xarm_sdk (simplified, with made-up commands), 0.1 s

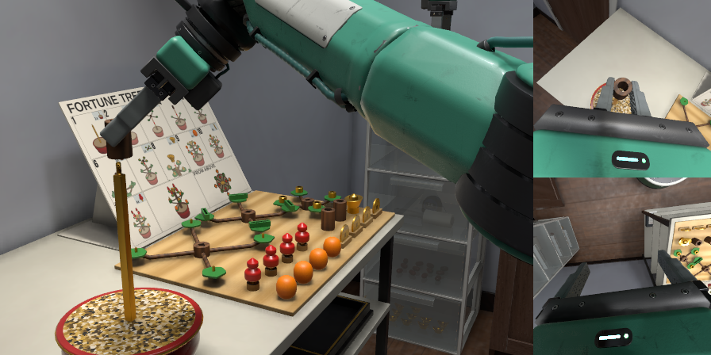R 410 -407 343, 0 0 -100, 0 100 0, 110. L 594 499 304, 65 32 -69, 44 -90 0, 25. Base. Camera 185 998 431, 41 -87 -28, -91 -42 -1
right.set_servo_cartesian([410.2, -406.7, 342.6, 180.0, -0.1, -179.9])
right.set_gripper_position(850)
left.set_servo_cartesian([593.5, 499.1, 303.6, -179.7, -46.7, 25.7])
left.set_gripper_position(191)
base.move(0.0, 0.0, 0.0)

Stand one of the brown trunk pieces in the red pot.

right.set_servo_cartesian([410.2, -406.8, 342.6, 179.9, -0.1, -179.9])
left.set_servo_cartesian([595.6, 499.6, 295.6, -179.7, -46.7, 25.8])
left.set_gripper_position(2)
